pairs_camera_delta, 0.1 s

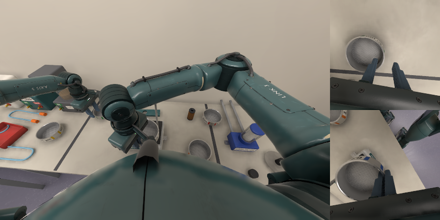R -99 119 389, 0 64 77, -44 69 -57, 4. L -390 14 610, 0 65 76, -21 74 -64, 36. Base. Head -7 50. Camera 553, 0 -64 -76

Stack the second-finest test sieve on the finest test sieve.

R: position x=-30 y=-34 z=+18 rotation rx=+0.3 ry=-0.3 rz=+0.1 grip=-3 | L: position x=+0 y=+0 z=+0 | base forward=+0 left=+0 turn_left=+0.0 | head pan=-0.1 tilt=+0.0
